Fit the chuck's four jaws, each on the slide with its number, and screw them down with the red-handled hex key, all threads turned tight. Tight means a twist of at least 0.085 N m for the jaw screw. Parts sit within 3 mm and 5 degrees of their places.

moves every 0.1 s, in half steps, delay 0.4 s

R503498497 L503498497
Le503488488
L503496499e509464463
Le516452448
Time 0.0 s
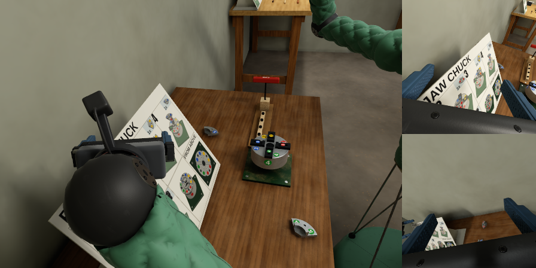C538 R541528499406529485496537593110e633607576 L464574345480537591598513517110e555643255

Le519446445
R503496499 Le519446450
Le517444455
Le517446460
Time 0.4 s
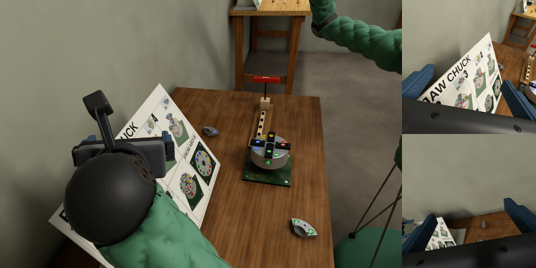C538 R541528499406529485496537593110e634607576 L465574345480538590598512517110e558636248

Le516442463
Le517442466
Le514442471
Le512444477
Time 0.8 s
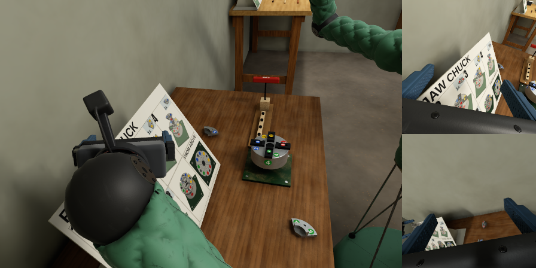C538 R541528499406530485497537593110e634607576 L465574345480537590598512517110e561627239

Le511444481
Le512446481
Le511448485
Le510446487
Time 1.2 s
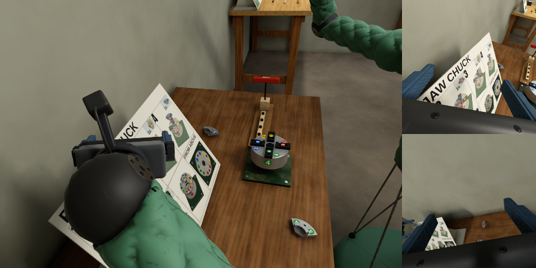C538 R541528499406529485497537593110e634607576 L465574345480537590598512517110e567611229

Le509446493
Le507448494
Le506452496
Re488506497 Le508446497
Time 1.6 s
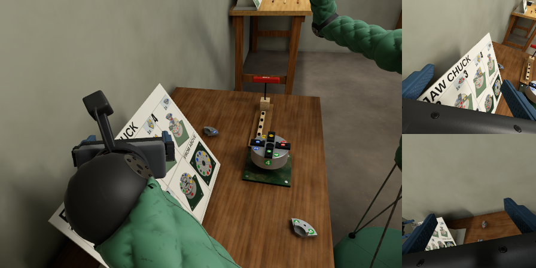C538 R541528499406530485497537593110e634607576 L465574345480537591598512517110e570599224

Le504450502
Le503452503
Le502450505
Le507450503
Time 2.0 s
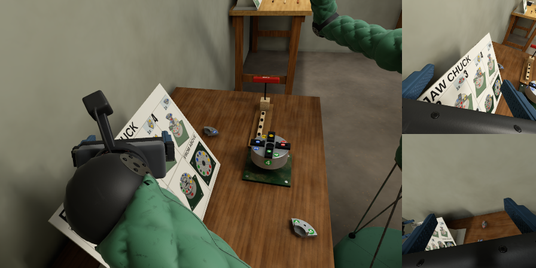C538 R541528499406529485496537593110e634607576 L465574345480537591598512517110e574587222

Le507452505
hold
Le492488509
hold
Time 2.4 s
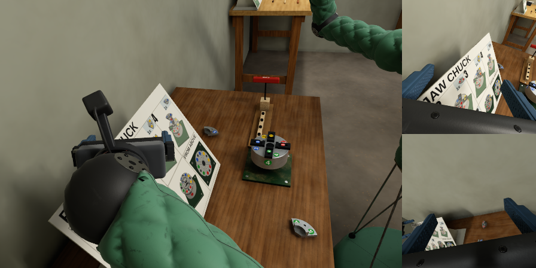C538 R541528499406529485497537593110e634607576 L465574345480537591598512517110e576576221

hold
hold
L504498500499500502460
L513506514495502507460e488510508
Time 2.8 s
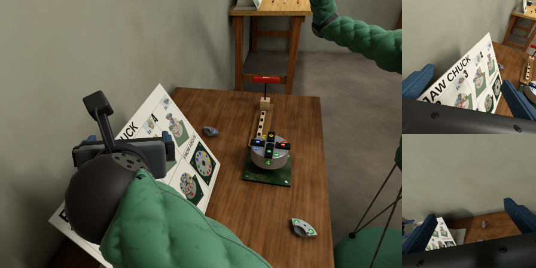C538 R541528499406530485497537593110e634607576 L465574345480537591598512517110e577571221

L524514534488506512460e482516512
L537524557480510517460
L545530572475514522460
L553534584473516523466
L557534585470518524500e470462539
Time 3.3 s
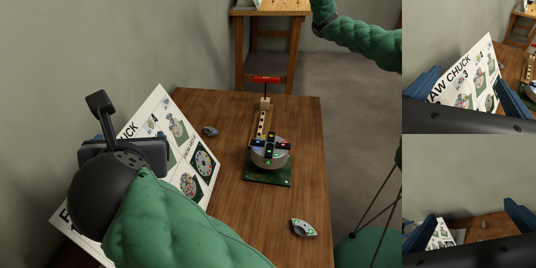C538 R541528499406530485497537593110e634607576 L466575347480539590598516515071e577572222

L557534585470520524500e467454547
L555536585471520522500e465454552
L553536584471522522500e460458559
L551534585472524520500e456460566
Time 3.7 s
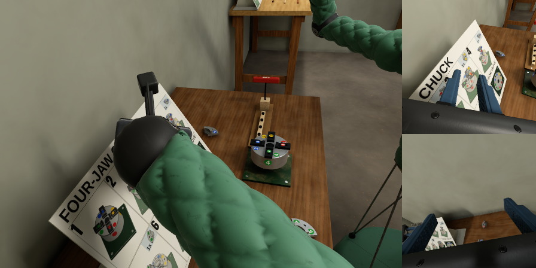C538 R541528499406530485497537593110e634607576 L475582363481552583595533501026e572566227

L546532591472526520500e448460580
L533530595472526520500e445458594
L519524597472526519500
L509522600471526516500
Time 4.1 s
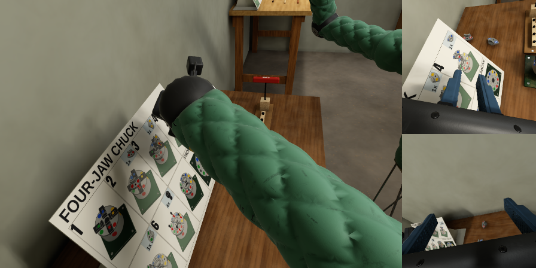C538 R541528499406530485497537593110e634607576 L486590381484566573586546478026e566556238

L494518600473528517500e439474626
L482512597474530515500e443480632
L470506596475530513500e445490639
L461504592475530513500
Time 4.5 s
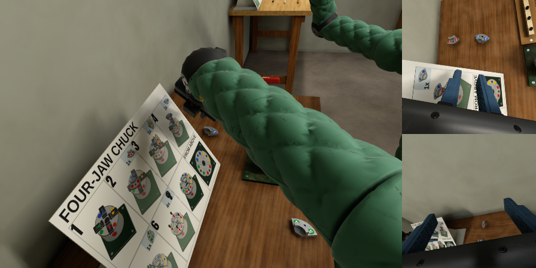C538 R541528499406530485497537593110e634607576 L492597403487578561572550452026e554547259

L453502589473530512500
L449502589474532511500
L449506589475534509500e467518658
L450518585475534509500e475522659
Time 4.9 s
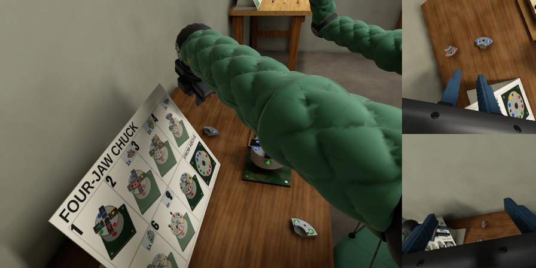C538 R541528499406530485497537593110e633607576 L487600423490588547554544429026e544543286

L454536576475532507500e480538654
L458556567476532505500e483554647
L465574550476534505500e488564630
L476588535477536503500e490570615
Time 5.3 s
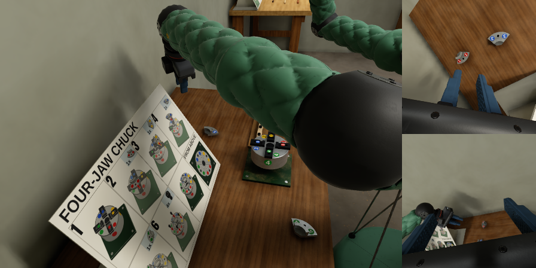C538 R541528499406530485497537593110e634606576 L477602441494594533535533412026e539545309

L486596518478534501500e493570593
L493590506480530500500e496562575
L499574497485524500500
L501552494489516500500
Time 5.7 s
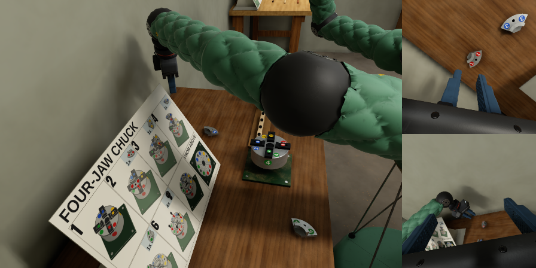C538 R541528499406530485497537593110e633606576 L467616457497599515507515401026e535556342

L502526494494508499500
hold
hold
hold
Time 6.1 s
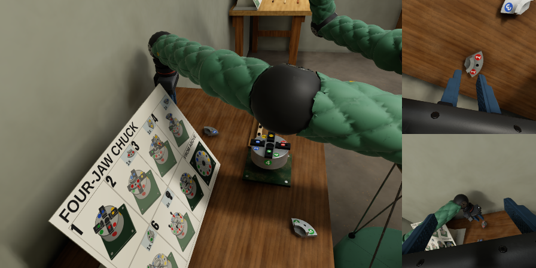C538 R541528499406530485497537593110e633606576 L466634458500600502487502401026e534564351

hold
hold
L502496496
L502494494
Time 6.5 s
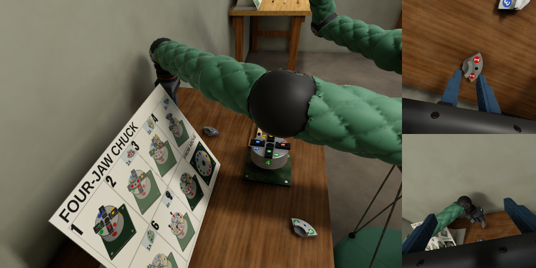C538 R541528499406529485497537593110e634606576 L466636458500600500484500401026e534565351

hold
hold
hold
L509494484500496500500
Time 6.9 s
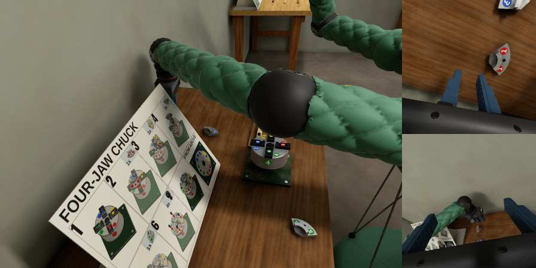C538 R541528499406530485497537593110e633606576 L466636458500600500485500401026e534565351

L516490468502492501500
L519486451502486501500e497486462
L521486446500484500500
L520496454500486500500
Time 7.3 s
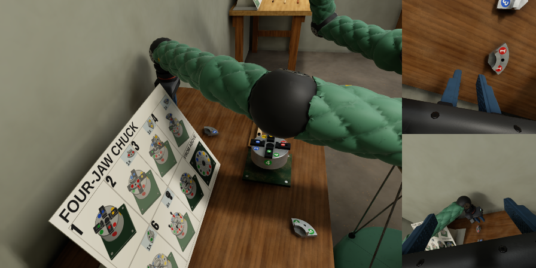C538 R541528499406529485497537593110e633606576 L466636458500600500485500401026e534565351

L516508468500490500500
L507508483501494498500
hold
hold
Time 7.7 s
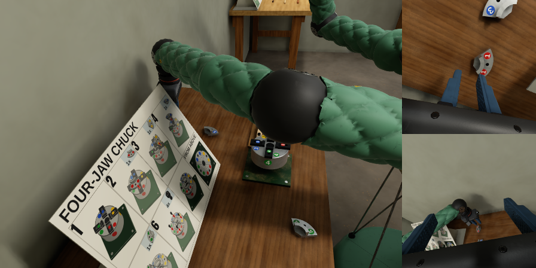C538 R541528499406529485496537593110e633606576 L470634448499600500494500400026e533559338

hold
hold
L503496497
L503508497
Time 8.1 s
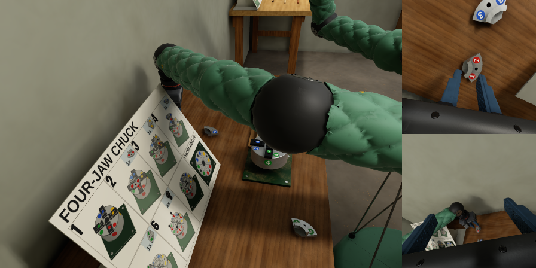C538 R541528499406530485497537593110e633606576 L471636445500600501498501400026e533560335

L503530497
L502544496e493530521
L501542498497500501500e495532522
L503526499e496528520
Le497522516
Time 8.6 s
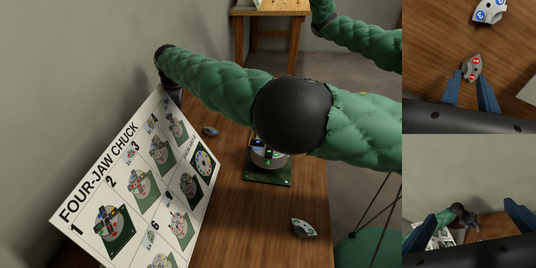C538 R541528499406529485496537593110e633606576 L471637445500600501498501400026e533560335

hold
hold
L501496498502500501474
hold
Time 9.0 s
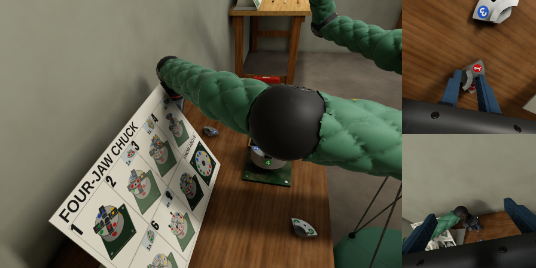C538 R541528499406530485497537593110e634606576 L471646445500600499498499400026e532564336

hold
hold
hold
hold
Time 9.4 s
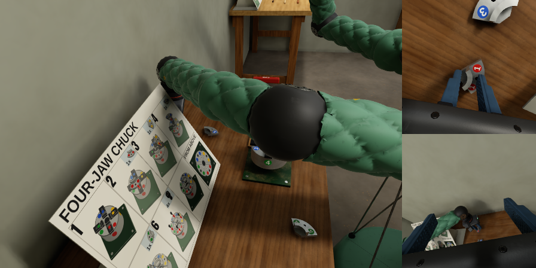C538 R541528499406529485497537593110e633606576 L471646445500600500498500400015e532564336

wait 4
L503496499
hold
hold
hold
L503476497500494500500
L505450498500488500500
L509422493500478500500e509468508
L516406487500470500500e513454506
L529400478500466500500e517444492
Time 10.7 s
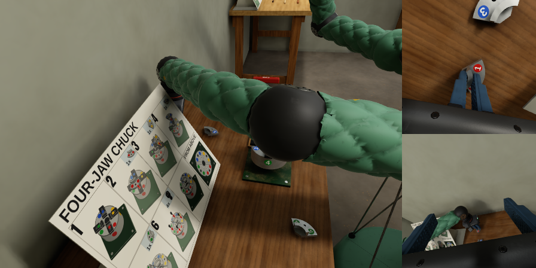C538 R541528499406529485497537593110e634606576 L471646445500600500498500400009e532564336

L544406469500464500500
L561422459500464500500
L575438447500462500500e520446448
L584460442501462498500e523450442
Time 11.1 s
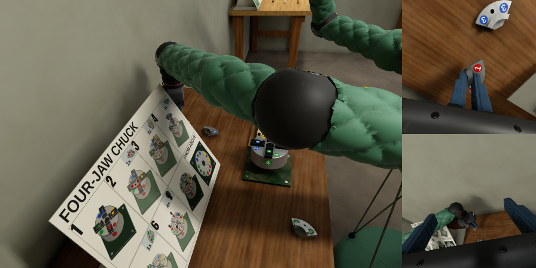C538 R541528499406529485496537593110e634606576 L473629444500600500517500401009e535551332

L589476440501462498500e523456440
L592488437499462497500e523462440
L593494435499464497500e527462442
L592498437500464500500
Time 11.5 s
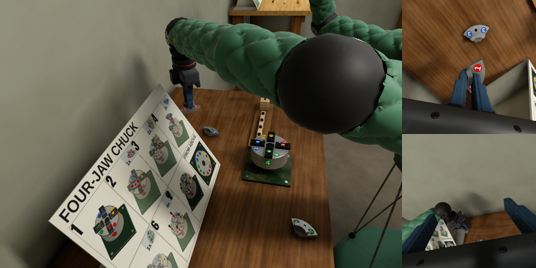C538 R541528499406529485496537593110e634606576 L486615435499600500543500409009e541537319

L592498437500462500500
L592498437499464497500e532466451
L590500436499464497500e535464454
L591500439500464500500e537466455
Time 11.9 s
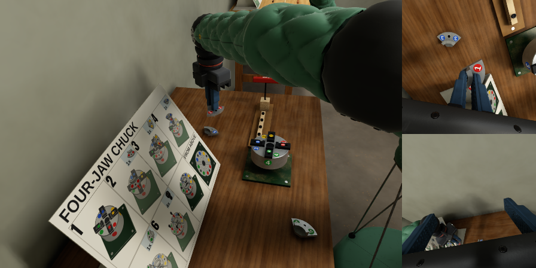C538 R541528499406529485496537593110e634606576 L506613422499600500566500424009e549526303

L591502439500462500500e537468455
L587506439500464500500e536472461
L577512446498468499500e530476470
L559520460499476497500e518488484
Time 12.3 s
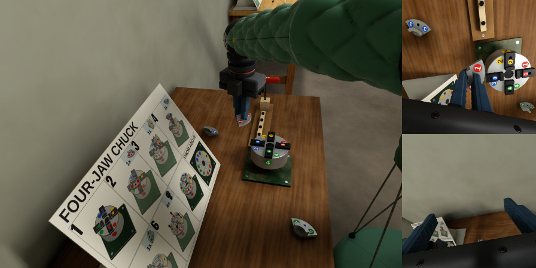C538 R541528499406529485496537593110e634606576 L525613409499600500584500445009e558517291

L537524475501482498500
L517518486500490500500
L507504494
hold
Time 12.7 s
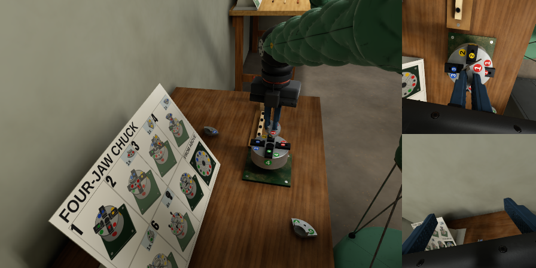C538 R541528499406529485496537593110e634607576 L540615398499600499594501465009e565512284

L503496499
L503498499
L501504498
L501510498503500499500
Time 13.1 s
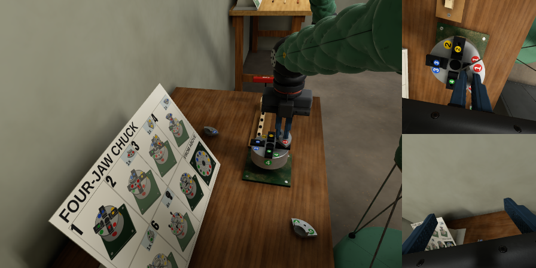C538 R541528499406530485497537593110e634607576 L545619395500600499596500473009e567510283

L503512499
L503510499
L503508499
L502506496
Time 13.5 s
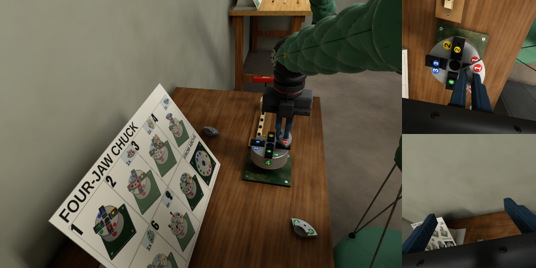C538 R541528499406529485496537593110e634607576 L545620395500600499596500473009e566511282

L502504496
L501504498
L501504498
hold
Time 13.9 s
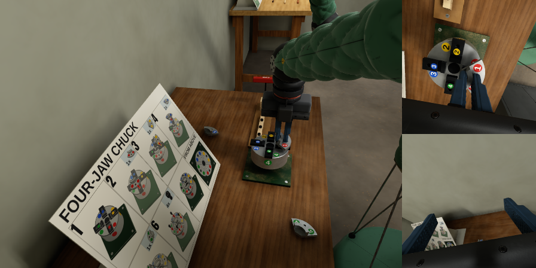C538 R541528499406530485497537593110e634607576 L545622395500600500596500473009e565512283

hold
L503500499500500500511
hold
hold
hold
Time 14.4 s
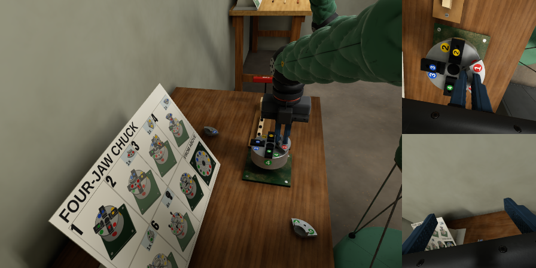C538 R541528499406529485497537593110e634607576 L545623395500600500596500473009e564513283

L500488496500502500506
L498468490500504500500
L488462473500510500500
L472468444500520500500e510516446
